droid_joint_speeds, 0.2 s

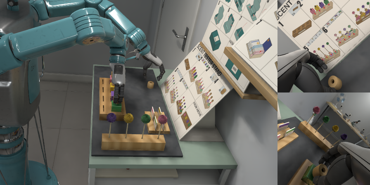R joints 125 1 -128 86 112 -95 162, 485 -113 101, -1 0 -100, -6 -100 0, 30, tips 15 23 125, 24 69 125, 6 68 125. L joints 113 19 -125 72 77 -45 65, 676 140 69, 0 0 -100, -100 0 0, 51, tips 15 -14 124, 24 -80 125, 7 -80 125. Torso joints 269. Base. Camera 376 -1062 715, 17 84 -52, 98 -12 13

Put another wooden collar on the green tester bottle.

[-0.10, 0.60, 0.50, 1.10, -1.46, 0.14, -0.98, 0.65, -0.002, -0.006, 0.000, 0.000, 0.000, 0.000, 0.000, 0.000, 0.000, -0.01, -0.01, 0.00, -0.02, 0.01, 0.00, -0.01, 0.47, 0.000, 0.000, 0.000, 0.000, 0.000, 0.000, 0.000, 0.000, 0.000, 0.001, 0.000, 0.000, 0.00]
